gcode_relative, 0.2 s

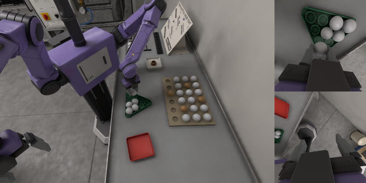R 407 -421 1224, 0 0 -100, 0 -100 0, 94. L 319 80 968, 1 2 -100, -27 -96 -2, 41. Base. Camera 704 -244 1623, -44 41 -80, 74 67 -7

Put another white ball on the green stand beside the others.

T2 G91 G1 X-4.7 Y-15.0 Z-1.2 A0.1 B0.1 C-0.6 S31.0
